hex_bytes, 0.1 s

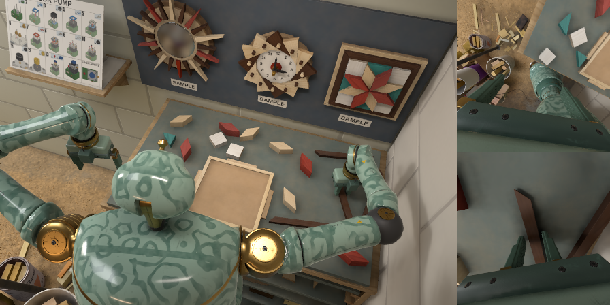R 424 1093 673, 0 100 0, 100 0 6, 33. L -379 859 614, 0 100 0, 100 0 -8, 110. Base. Camera 1136, 1 79 61, 100 -1 0

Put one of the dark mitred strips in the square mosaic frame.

803803804800800800FFF800800800800800800000800800800
